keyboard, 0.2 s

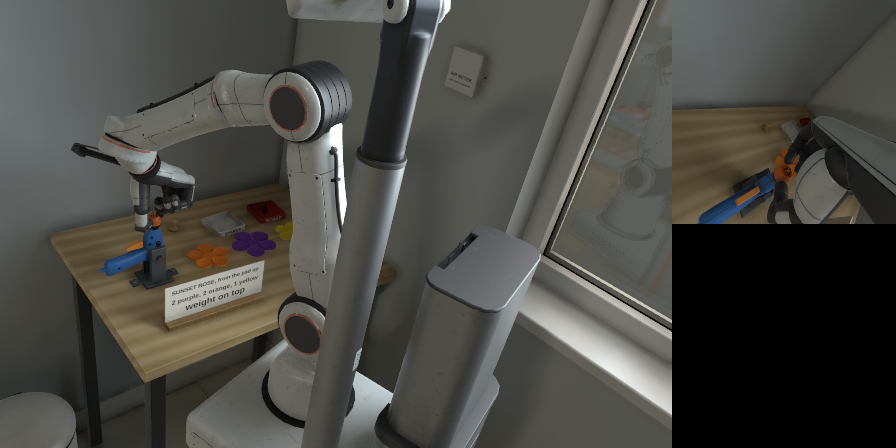R -301 705 1095, 0 100 0, 24 0 97, 18, tips 24 39 154, 24 95 156, 9 62 105, -14 57 93, -31 56 84. Base. Camera 859, 8 50 86, 99 -16 0

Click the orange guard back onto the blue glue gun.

> f4 s1 little 1 -1 1
